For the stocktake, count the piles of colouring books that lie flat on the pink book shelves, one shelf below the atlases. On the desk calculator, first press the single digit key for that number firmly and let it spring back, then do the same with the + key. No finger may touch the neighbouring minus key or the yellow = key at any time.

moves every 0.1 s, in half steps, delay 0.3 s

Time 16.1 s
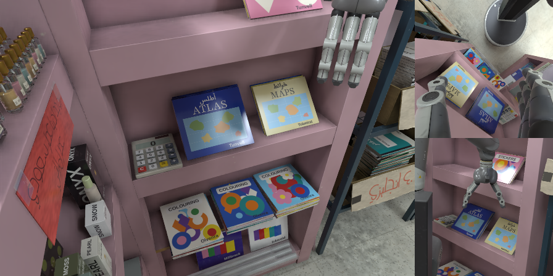C538 R576562396500600500455500411152t500408676i530590678m500590678r470590678e609459309

hold
Rt500509504i500495502m500495502r500495502
Rt500540512i500476509m500476509r500476509
Rt500581510i500449513m500449513r500449513
Rt500613491i500435509m500435509r500435509
Rt500606474i500441503m500441503r500441503
Rt500572472
Ri500489499m500489499r500489499
Rt500518489i500501500m500487498r500501500
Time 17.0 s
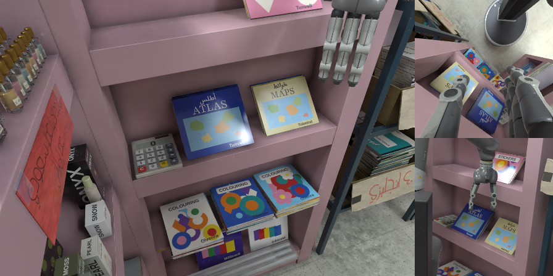C538 R576562396500600500455500411024t500490687i530538691m500538691r470538691e609459309

Rt500512491i500493490m500474488r500493490
Rt500492500i500492469m500472467r500492469
Rt500483499i500494449m500477448r500494449
Rt500477500i500509454m500482451r500509454
Rm500477460
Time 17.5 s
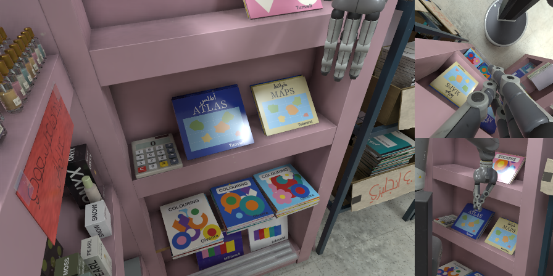C538 R576562396500600500455500411000t500521676i530514689m500535691r470514689e609459309

Rt500488501m500491476
Rt500494501i500504497m500500492r500504497
Rm500501496
R488504497502496500500t500499501
R471510491504492500500m500499499
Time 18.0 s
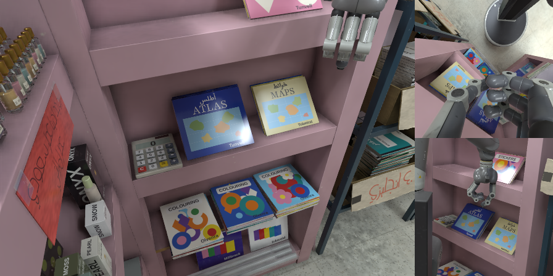C538 R576562396500600500455500411000t500501674i530513634m500515637r470513634e609459309

R451518484506486501500
R436524483508480501500
R424528479510476501500t500501501m500499500
R414532476512472503500
R410534476512472503500t500502501m500499499
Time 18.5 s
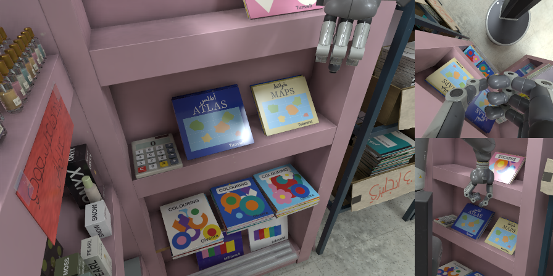C538 R568565393499600503462503407000t500498675i530514632m500516633r470514632e608459308

R408534475514472504500
R408536477514472504500t500501500
R408536477512472503500
R408536479512470503500
R410536482513470506500
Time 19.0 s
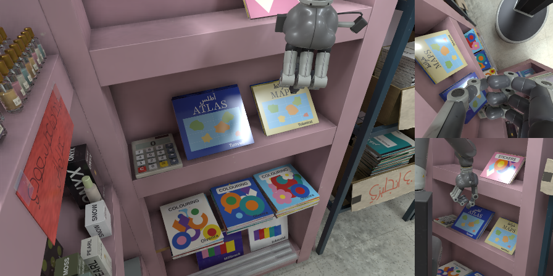C538 R543574387496599514487513402000t500500676i530514632m500515632r470514632e602460312

R409536484513472506500
R407536483512472503500
R407538485512470503500
R407538487514470504500
R409538489514472504500
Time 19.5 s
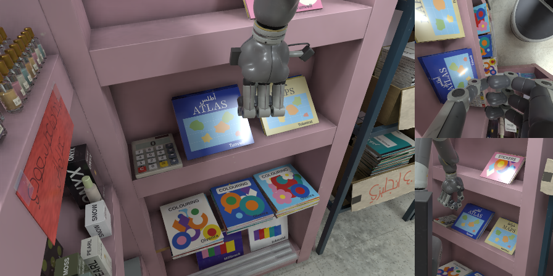C538 R517584382488597523514524404000t500500676i530514632m500515632r470514632e591463319

R408538493511472505500
R409540500511470505500
R411542504514470504500
R410544510514472504500
R412544516514472504500
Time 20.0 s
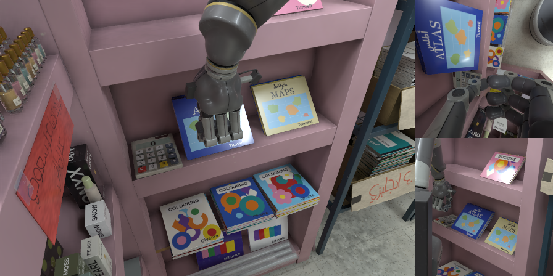C538 R491595378479593529539535415000t500500676i530514632m500515632r470514632e575471326

R422542527512474503500
R437538537511476505500
R457530539509480505500
R476520537508486503500
R489512529506490503500
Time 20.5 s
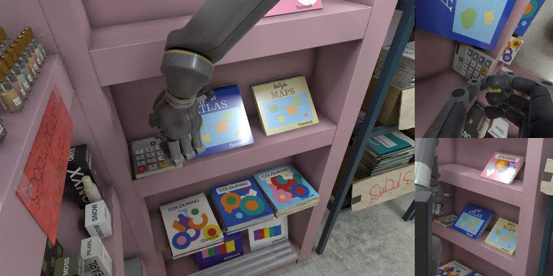C538 R469606382470590532557543431000t500500676i530514632m500515632r470514632e561481332

hold
hold
hold
hold
R499520512
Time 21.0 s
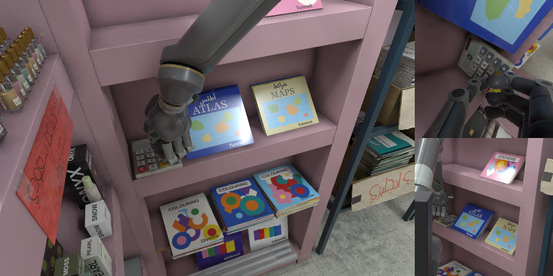C538 R462612389464587533564549441000t500500676i530514632m500515632r470514632e556487337

R500538520
R500544520
R501540512500500500500
R502532504
R500526500
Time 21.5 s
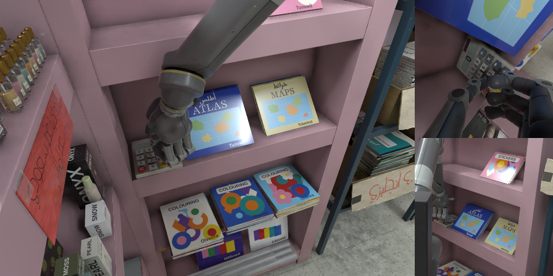C538 R462617392464587533564549441000t500500676i530514632m500515632r470514632e553491339

R500520500
R500516500
hold
hold
R500492498
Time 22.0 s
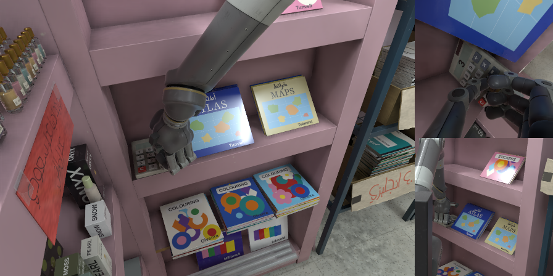C538 R462624393464587533564549441000t500500676i530514632m500515632r470514632e550494340

R502474498
R510466497
R521474490
R532488486
R538502484
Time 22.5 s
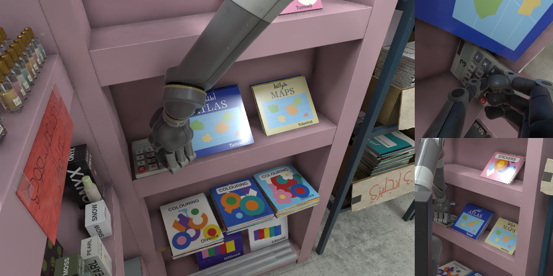C538 R462620393464587533564549441000t500500676i530514632m500515632r470514632e553491339

R532512488
R519520490
R509524495
R502522498
R502518500
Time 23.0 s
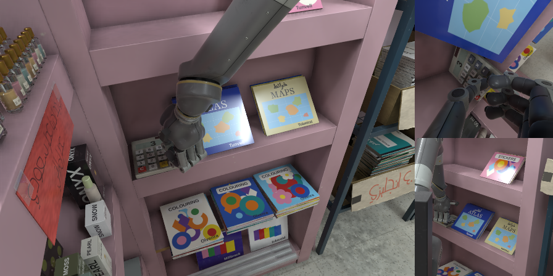C538 R471620389464587533564549441000t500500676i530514632m500515632r470514632e555487335

R500514500
hold
hold
R500490500
R502468498
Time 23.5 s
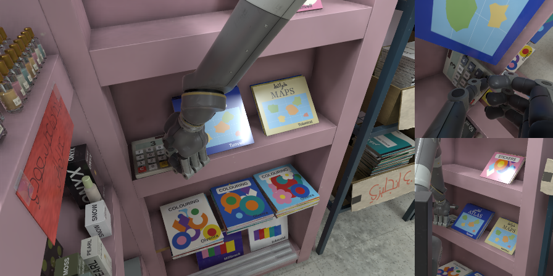C538 R471624389464587533564549441000t500500676i530514632m500515632r470514632e552489334

R506446487
R509432471
R514428447
R520432430
R521442422
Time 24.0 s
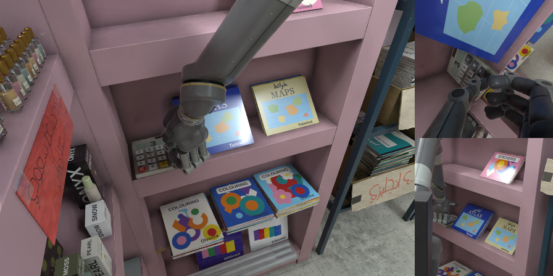C538 R472615387464587533564549441000t500500676i530514632m500515632r470514632e560482333

R523456424
R519470436
R514480449
R507490473
hold
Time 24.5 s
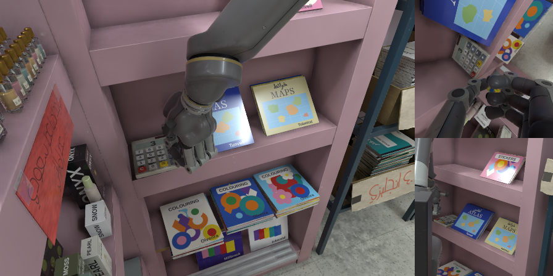C538 R478599368464587533564549441000t500500676i530514632m500515632r470514632e571471319

hold
hold
hold
Rt500495502i500501505m500501505r500501505
R500500500t500473508i500511525m500511525r500511525
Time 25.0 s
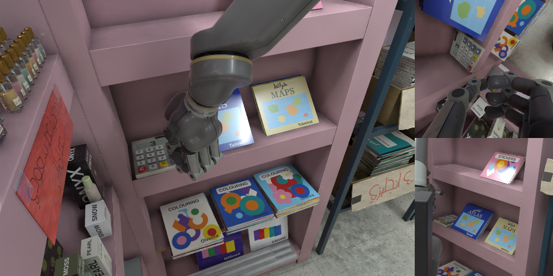C538 R479598363464587533564549441000t500500676i530514632m500515632r470514632e573470317

Rt500446509i500540544m500540544r500540544
Rt500431504i500560540m500560540r500560540
Rt500437496i500563520m500563520r500563520
Rt500454492m500540503
Rt500470491
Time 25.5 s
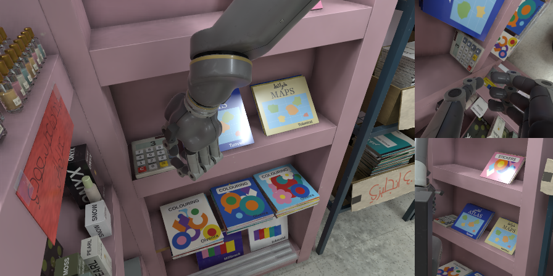C538 R479597363464587533564549441024t500479683i530526658m500527658r470526658e573470317

Ri500506499m500506499r500506499
hold
hold
Rt500498499
hold
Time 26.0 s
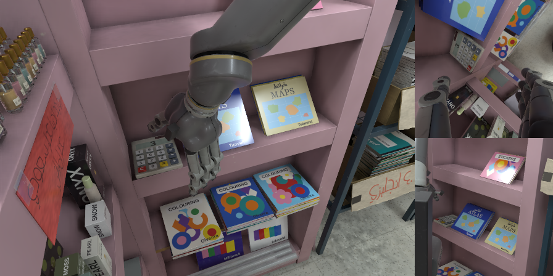C538 R479597363464587533564549441152t500410677i530590678m500590678r470590678e573470317

hold
hold
hold
hold
hold
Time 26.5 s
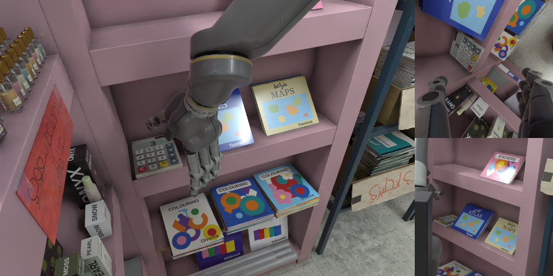C538 R479597363464587533564549441152t500408676i530590678m500591678r470590678e573470317

hold
hold
hold
hold
hold
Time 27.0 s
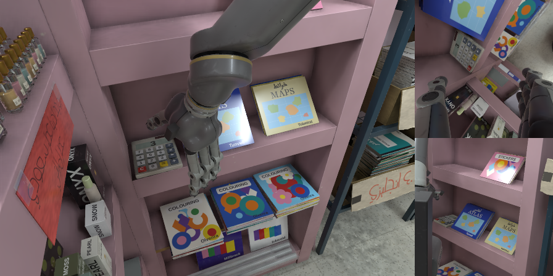C538 R479597363464587533564549441152t500408676i530590678m500591678r470590678e573470317

done
